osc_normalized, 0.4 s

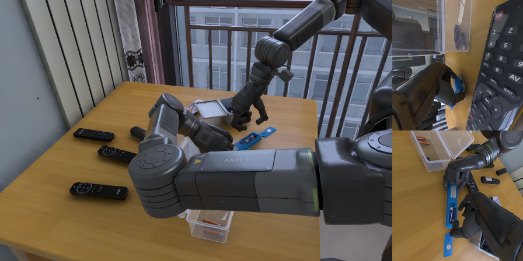R 438 -49 59, -18 -15 -97, 50 84 -22, 16, tips 17 25 107, 17 69 108, 7 43 74, -10 40 66, -22 39 59. L 450 58 12, -7 -65 -76, 99 -12 0, 20, tips 14 -23 124, 14 -71 125, 7 -45 62, -10 -43 56, -22 -42 51. Base. Camera 51 587 573, 57 -59 -58, -74 -67 -5

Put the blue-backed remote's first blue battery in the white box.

[-0.001, 0.034, -0.030, 0.027, -0.082, -0.383, 0.85, 0.002, -0.008, 0.004, 0.010, -0.027, -0.006, 0.000, 0.000, 0.000, 0.000, 0.000, 0.000, 0.000, 0.000, 0.000, 0.000, -0.002, 0.000, 0.000, 0.000, 0.000, 0.89, 0.000, 0.000, 0.000, 0.000, 0.000, 0.000, 0.000, 0.000, 0.000, 0.000, 0.000, 0.000, 0.000, 0.000, 0.000, 0.000, 0.000, 0.000]
